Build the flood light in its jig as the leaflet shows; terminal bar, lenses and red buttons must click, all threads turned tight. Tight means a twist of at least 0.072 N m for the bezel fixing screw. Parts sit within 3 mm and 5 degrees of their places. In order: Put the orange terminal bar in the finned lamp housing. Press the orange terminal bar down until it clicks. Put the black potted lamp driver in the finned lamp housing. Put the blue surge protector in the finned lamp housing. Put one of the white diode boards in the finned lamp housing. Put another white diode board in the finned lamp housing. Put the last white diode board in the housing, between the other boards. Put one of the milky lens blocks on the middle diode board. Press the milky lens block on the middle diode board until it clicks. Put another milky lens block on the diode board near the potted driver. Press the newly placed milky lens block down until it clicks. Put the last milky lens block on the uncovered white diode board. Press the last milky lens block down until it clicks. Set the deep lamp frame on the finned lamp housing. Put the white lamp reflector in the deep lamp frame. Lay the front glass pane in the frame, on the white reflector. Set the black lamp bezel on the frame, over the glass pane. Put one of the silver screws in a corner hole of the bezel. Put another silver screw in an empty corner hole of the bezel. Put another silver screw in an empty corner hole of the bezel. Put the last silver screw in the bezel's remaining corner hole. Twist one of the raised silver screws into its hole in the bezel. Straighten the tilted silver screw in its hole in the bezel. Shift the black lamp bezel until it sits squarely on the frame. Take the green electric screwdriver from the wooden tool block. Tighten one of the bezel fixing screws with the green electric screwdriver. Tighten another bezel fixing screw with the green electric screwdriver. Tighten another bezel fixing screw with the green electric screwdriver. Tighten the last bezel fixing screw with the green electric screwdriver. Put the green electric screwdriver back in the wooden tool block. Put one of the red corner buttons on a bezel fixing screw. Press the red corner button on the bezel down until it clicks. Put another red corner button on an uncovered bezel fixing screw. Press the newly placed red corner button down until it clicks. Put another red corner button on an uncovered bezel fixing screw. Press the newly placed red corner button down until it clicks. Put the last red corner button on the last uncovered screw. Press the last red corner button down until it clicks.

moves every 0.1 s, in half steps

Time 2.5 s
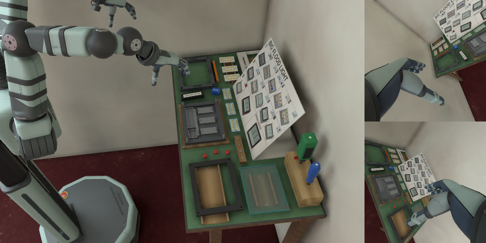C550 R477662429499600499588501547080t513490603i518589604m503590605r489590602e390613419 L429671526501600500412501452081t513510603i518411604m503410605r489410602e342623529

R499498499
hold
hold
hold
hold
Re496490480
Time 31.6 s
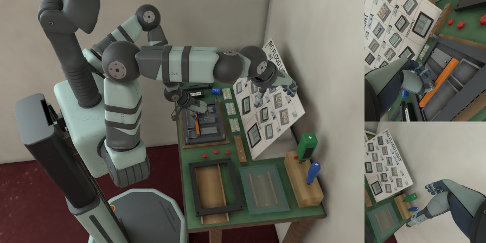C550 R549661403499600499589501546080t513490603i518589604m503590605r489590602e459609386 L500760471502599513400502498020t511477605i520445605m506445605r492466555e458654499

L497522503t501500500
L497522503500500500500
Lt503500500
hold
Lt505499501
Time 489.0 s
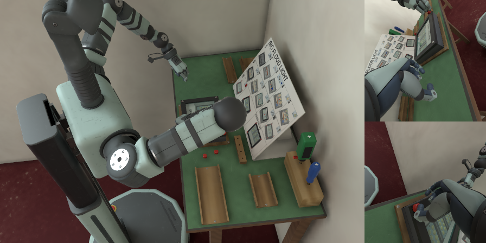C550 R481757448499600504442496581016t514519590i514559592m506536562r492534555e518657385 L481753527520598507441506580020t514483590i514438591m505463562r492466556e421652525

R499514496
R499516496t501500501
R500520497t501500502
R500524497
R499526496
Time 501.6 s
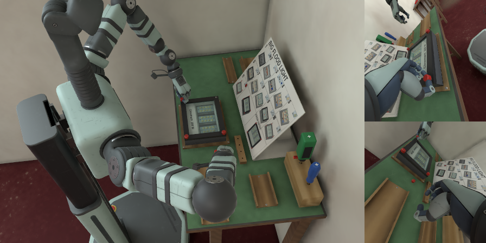C550 R515744402499600500518500598016t514519591i514559592m506536562r492534555e504650324 L482756495503600499443503582006t515475590i515450591m505463556r492465549e435649517

hold
hold
hold
L499500501500500503500
L499502501498502504500
L499504501
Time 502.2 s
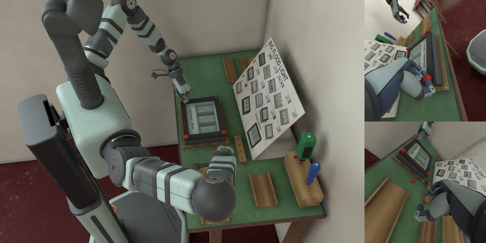C550 R515744402499600500518500598016t514519591i514559592m506536562r492534555e504650324 L482757496501600498444502583006t515475590i515450591m505463556r492465549e435649517

L500504500499500501500
L499504499
hold
L497502500
L497502500
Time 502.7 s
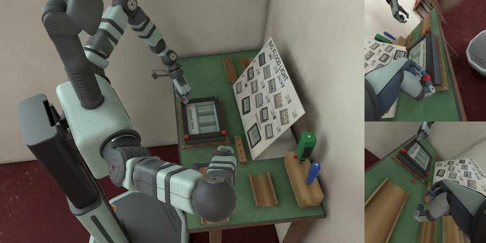C550 R515744402499600500518500598016t514519591i514559592m506536562r492534555e504650324 L482758496501600497444503583006t515475590i515450591m505463556r492465549e436650518

hold
hold
Lt500499500i500502500
L497498500t500500501i500501500
Lt500501500i500499500
hold
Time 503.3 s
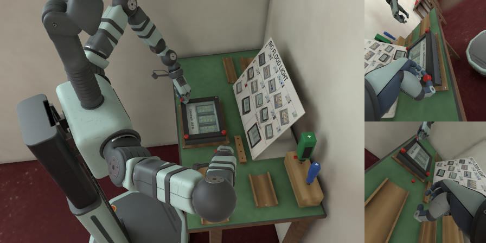C550 R515744402499600500518500598016t514519591i514559592m506536562r492534555e504650324 L482758496501600498444503583007t515476591i515449592m505463556r492465549e436650518

Lt500501499i500499499
Lt500502500i500499500
Lt499506501i499494500
Lt499506500i499493500m500500503r500501503
Lt499503500m500500504r500501504
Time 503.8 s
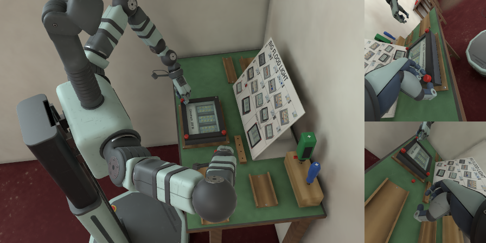C550 R515744402499600500518500598016t514519591i514559592m506536562r492534555e504650324 L481758496501600498444503583015t514481591i514443592m505463557r492465550e436650518

Lm500500505r500501505
Lt500499500
L499498499m500500502r500500502
L500494500r500500501
L500488500m500500501
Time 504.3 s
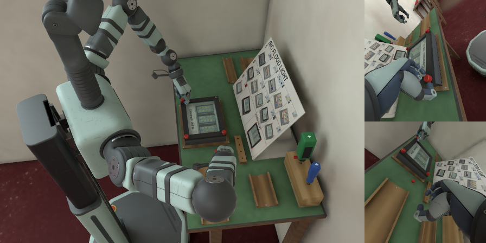C550 R515744402499600500518500598016t514519591i514559592m506536562r492534555e504650324 L482758496501600497444503583016t514481590i514441591m505464562r492466555e436650518

L497484500
L497482500
L500486494
L505492488
L510496481
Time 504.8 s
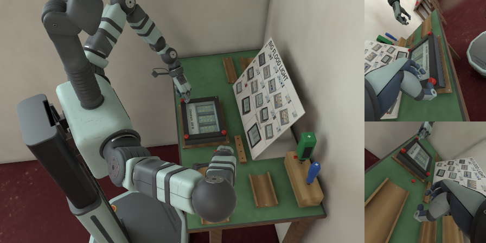C550 R515744402499600500518500598016t514519591i514559592m506536562r492534555e504650324 L482754495501600497444503583016t514481590i514441591m505464562r492466555e435647516

L510498481
L506502486
L502504493
L499506499
L497510500
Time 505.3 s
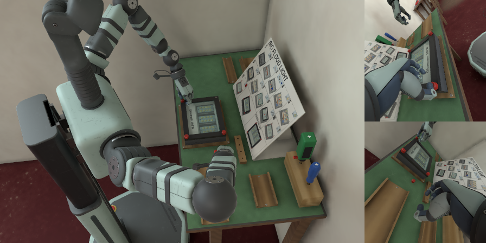C550 R515744402499600500518500598016t514519591i514559592m506536562r492534555e504650324 L484755492501600498444503583016t514481590i514441591m505464562r492466555e437648516

L497514500
L497512500
L496514501
L497518500
L497522500t501501502
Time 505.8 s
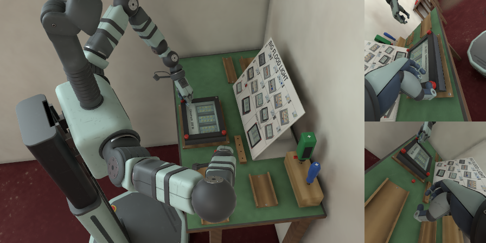C550 R515744402500600500518500598016t514519591i514559592m506536562r492534555e504650324 L484757492501600498444502583015t513480588i514441591m505464562r492466555e438649516

L497524500
L497524500
Lt501502504
Lt501502505
L496522498t501503506
hold
L497514497t500504506
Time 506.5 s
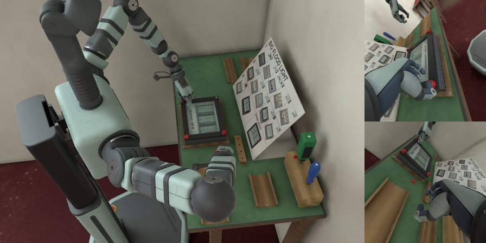C550 R515744402500600500518500598016t514519591i514559592m506536562r492534555e504650324 L484757492501600499444502583014t514479587i514441591m505464562r492466555e438650516

L499500496t500504507
L499490496t500505507
L497486497
L496486501
L496486501t500501500
